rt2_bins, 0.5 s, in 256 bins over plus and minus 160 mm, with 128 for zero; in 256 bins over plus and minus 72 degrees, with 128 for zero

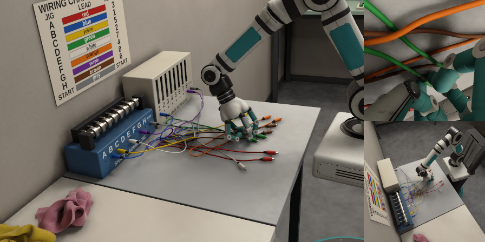R 399 120 9, -50 1 -87, -87 1 50, 19, tips 0 28 100, 26 -8 108, 11 5 141, -11 4 141, -26 -9 108. Camera -70 1227 666, 50 -75 -43, -85 -52 -8

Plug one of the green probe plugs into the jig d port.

0 103 131 140 128 131 124 249 128 128 128 128 128 128 128 128 128 128 128 128 128 128 128
